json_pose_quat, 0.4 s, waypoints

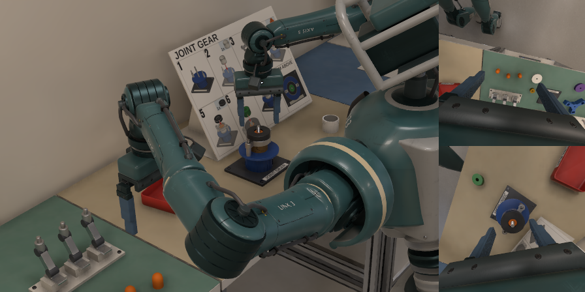R 483 -136 140, -1 0 -100, 70 71 -1, 72. L 291 395 252, 0 0 -100, 0 100 0, 110. Base. Camera -476 1090 964, 58 -65 -50, -76 -65 -4
{"right": {"position": [0.483, -0.136, 0.140], "rotation": [0.005, -0.378, -0.926, 0.001], "gripper": 0.072}, "left": {"position": [0.291, 0.395, 0.252], "rotation": [0.000, 0.000, 1.000, 0.000], "gripper": 0.110}, "base": [0.000, 0.000, 0.000]}

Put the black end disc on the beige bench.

{"right": {"position": [0.485, -0.137, 0.109], "rotation": [0.002, -0.378, -0.926, 0.001]}}
